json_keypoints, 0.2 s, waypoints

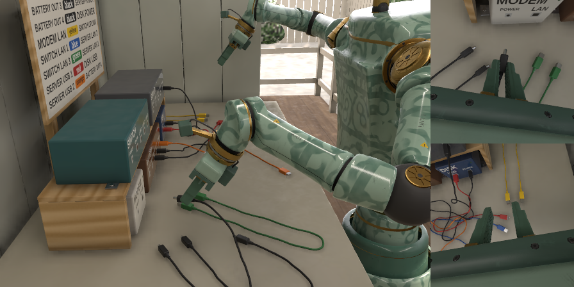R 480 -394 1047, 60 1 -80, 0 -100 -1, 31. L 565 310 912, 54 -16 -83, -28 -96 0, 11. Base. Camera 508 1022 1324, 0 -92 -39, -100 1 -2
{"right": {"points": [408.1, -395.0, 1142.8, 479.7, -368.5, 1046.8, 480.0, -419.3, 1046.4]}, "left": {"points": [499.7, 329.0, 1011.2, 560.1, 295.5, 911.8, 568.9, 324.9, 912.0]}, "base": [0.0, 0.0, 0.000]}

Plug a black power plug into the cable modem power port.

{"right": {"points": [408.2, -395.0, 1142.8, 479.7, -368.5, 1046.8, 480.0, -419.3, 1046.3]}, "left": {"points": [523.5, 287.0, 980.0, 590.9, 272.6, 881.2, 592.4, 292.8, 881.4]}}
